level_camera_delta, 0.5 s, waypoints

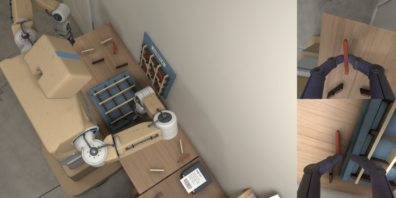R 110 1523 484, 0 100 0, -73 0 68, 15, tips 0 -16 146, 0 15 146. L -306 1536 889, 1 100 0, 66 0 75, 2, tips 0 9 146, 0 -10 146. Base. Camera 2444, 10 93 36, 99 -10 0

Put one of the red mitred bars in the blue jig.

R501500500500500500499t500501500 L601479438498482498498t500480489i500531482 B500500500
